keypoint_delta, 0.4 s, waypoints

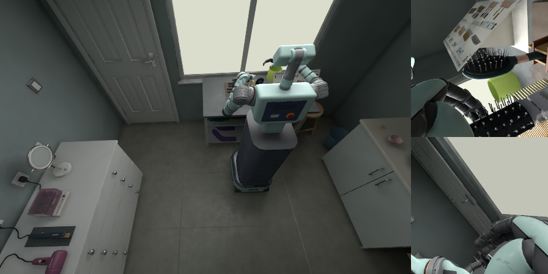R 477 841 1282, -77 17 -62, -61 11 79, 54, tips 13 6 105, 18 73 105, 3 73 106. L 352 967 1307, -4 50 86, -100 -2 -4, 34, tips 12 -14 104, 17 -60 105, 4 -61 105. Base. Camera 1996, -3 82 57, 100 4 0

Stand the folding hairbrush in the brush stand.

Rt500500500i500500500m500500500 L500508500515501501485500499t500491499i500507499m500505499 B500500500
